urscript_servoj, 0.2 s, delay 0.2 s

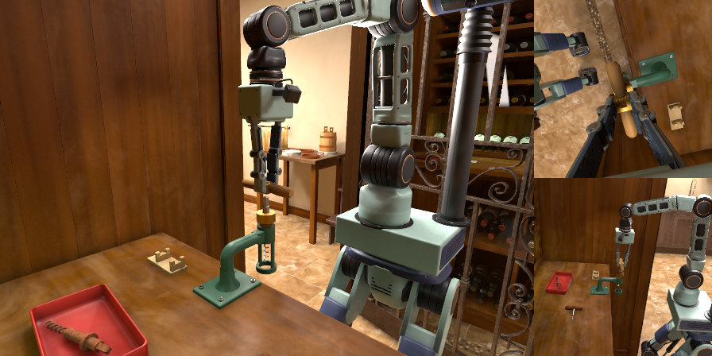R joints 1 -1 -12 109 0 72 75, 391 -85 191, 0 0 -100, 100 5 0, 23. Torso joints 341. Base. Camera 821 349 338, -69 -69 -23, -71 71 0
servoj([0.0195, -0.0260, -0.2065, 1.8981, -0.0076, 1.2643, 1.3014])
rq_move(212)
set_torso([0.341])
set_base([0.000, 0.000, 0.0000])

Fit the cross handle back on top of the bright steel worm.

servoj([0.0201, -0.0228, -0.2066, 1.9026, -0.0090, 1.2558, 1.3031])
rq_move(254)
